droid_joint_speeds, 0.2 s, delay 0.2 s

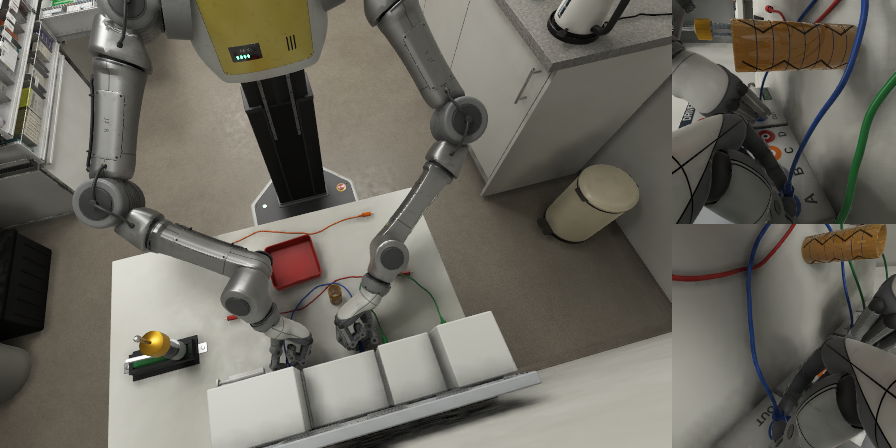R joints 50 35 -69 84 32 -43 -41, 763 -126 928, 72 -30 -63, 1 91 -42, 0, tips 18 38 122, 20 61 123, 7 48 68, -11 47 60. L joints 49 33 -77 75 -3 -12 4, 762 43 929, 80 1 -60, -1 100 0, 0, tips 18 -38 122, 19 -60 124, 7 -49 68, -11 -46 60. Torso joints 874. Base. Camera 870 0 1811, -44 7 -90, 25 97 -5

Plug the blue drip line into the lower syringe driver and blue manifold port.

[0.00, 0.00, 0.00, 0.00, 0.00, 0.00, 0.00, 1.00, 0.000, 0.000, 0.000, 0.000, 0.000, 0.000, 0.000, 0.000, 0.000, 0.000, 0.000, 0.000, -0.03, -0.02, 0.04, -0.01, -0.03, -0.02, -0.01, 1.00, 0.000, 0.000, 0.000, 0.000, 0.000, 0.000, 0.000, 0.000, 0.000, 0.000, 0.000, 0.000, 0.000, 0.000, 0.000, 0.00]
